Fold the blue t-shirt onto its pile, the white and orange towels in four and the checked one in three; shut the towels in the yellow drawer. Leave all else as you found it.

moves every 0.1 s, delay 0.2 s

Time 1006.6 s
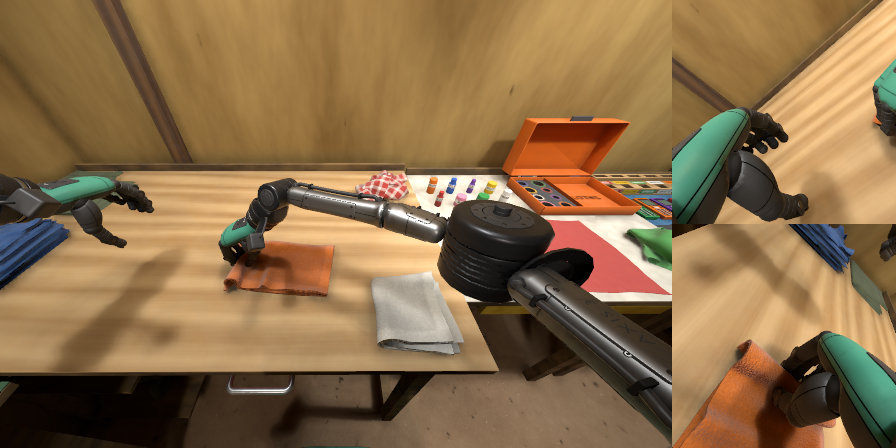C541 R446608334496600501400496505005t517542621i520562625m504562624r487559622l472560609e545551294 L403572331502597524490525404065t515493624i521413625m504413625r487412622l472411609e379506218 E500532

hold
Rt502525487i498480492r500498499l500499500
Rm500491496
hold
R502503500i500479492
Rm500491497
hold
Rr501498500
Rt502526487
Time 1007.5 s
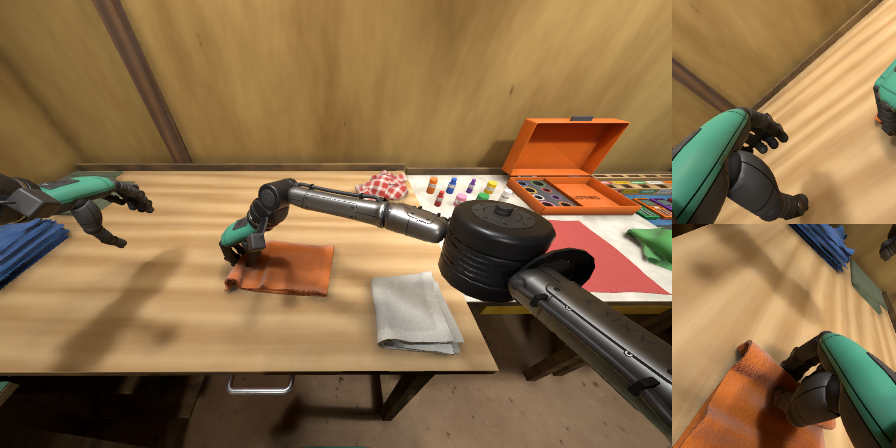C541 R446608334496600501400496505005t517542622i521562626m504561625r487557622l472558609e545551294 L403572331502597524490525404065t515493624i521413625m504413625r487412622l472411609e379506218 E500532

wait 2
R502501500l500499500
R503498500499500500500m500490496
R504494499500500501500
R505490499500500502500i498478492
R506487500500500502500
R506485500500500502500r500498500
R506485499500500502500t503527486
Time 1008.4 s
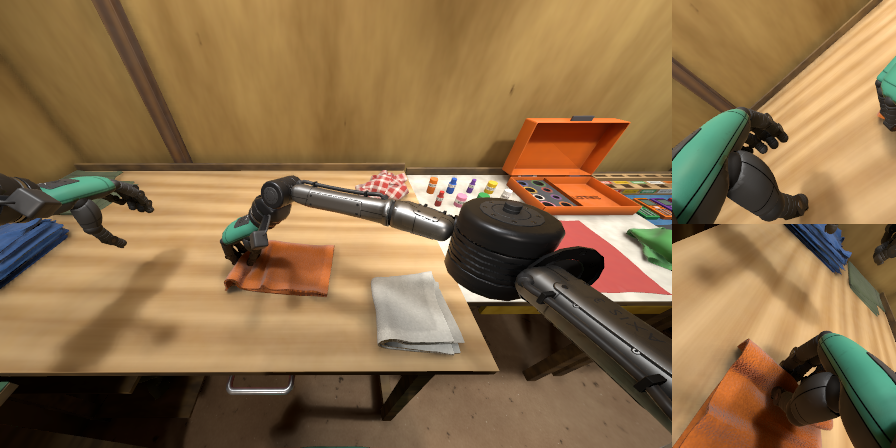C542 R447605333495600501400495505004t517542622i521562626m504561625r488556622l472557609e548551295 L403572331503597524490525404065t515493624i521413625m504413625r487412622l472411609e379506218 E500532

R507486499500500503500i501478491l500499500
R509488498500500504500
R510489498500500505500e518497501
R512490498500500506500m501490496
R513492498500500508500
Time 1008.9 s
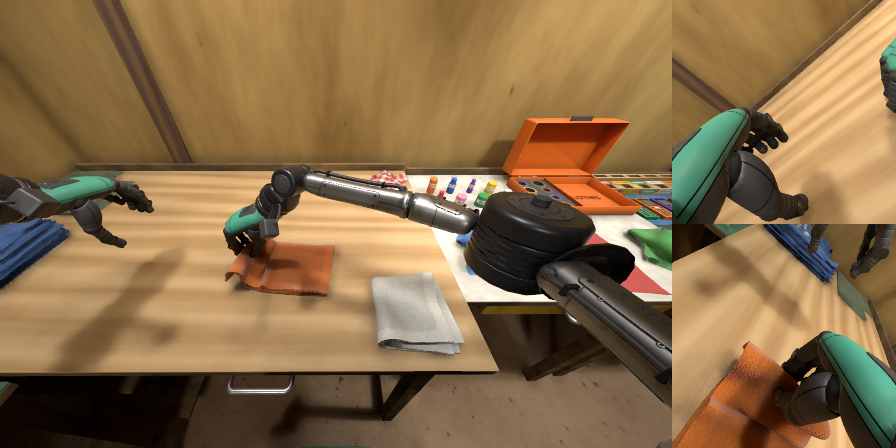C542 R451598333490599501401490505004t516542622i519562626m503561625r488555622l472556609e555549295 L403572331503597524490525404065t515493624i521413625m504413625r487412622l472411609e379506218 E500532

R514494498500500509500
R515496498500500509500
R515497498500500509500r500498499
R515501498500500509500
R515503498500500508500
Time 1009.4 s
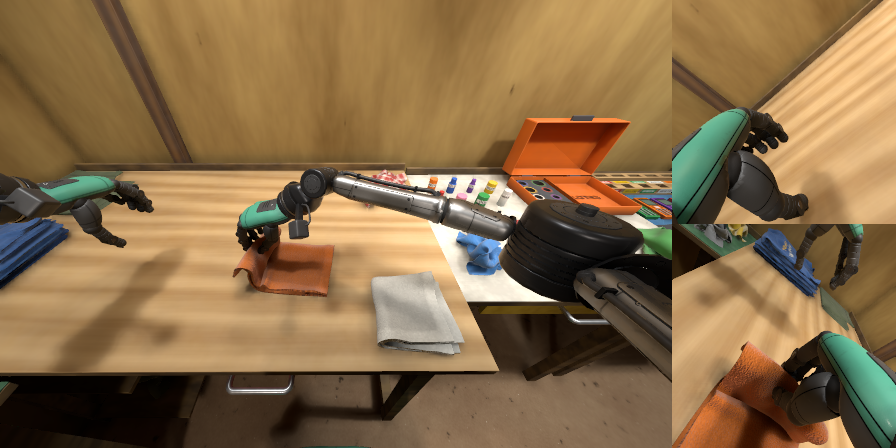C542 R457594332475597502403475505004t516543622i519562626m503561626r488555622l472556609e567552294 L403572331503597524490525404065t515493624i521413625m504413625r487412622l472411609e379506218 E500532

R515504498500500508500
R514504498501500507500
R513505497501500506500
R509504498500499504500
R506503499500499503500
